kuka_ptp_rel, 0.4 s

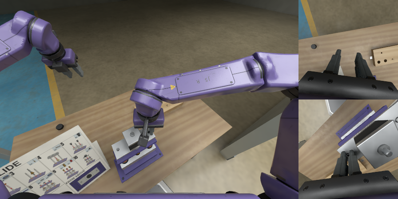R joints 127 21 76 121 94 88 -117, 321 1 281, 1 0 -100, -3 100 0, 9. L joints 134 62 64 100 65 104 12, 546 331 383, 34 6 -94, 17 -99 0, 38. Torso joints 749. Base. Head 0 50. Camera 128 0 701, 64 0 -77, 0 -100 0

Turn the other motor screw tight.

R: PTP_REL {A1 0.90, A2 -0.56, A3 -0.71, A4 -0.27, A5 1.00, A6 -0.50, A7 47.74}
R: GRIP(6.5)
